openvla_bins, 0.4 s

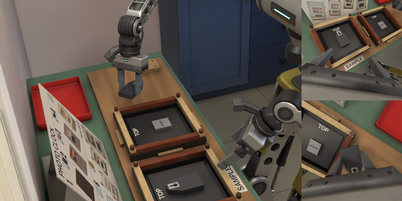R -67 -37 1620, -1 91 42, -86 -23 46, 51. L 199 124 1264, -53 53 66, 40 -53 75, 110. Base. Camera 955, -8 -83 -55

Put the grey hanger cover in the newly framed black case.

138 134 117 124 79 96 95 128 128 128 128 128 128 255 128 128 128
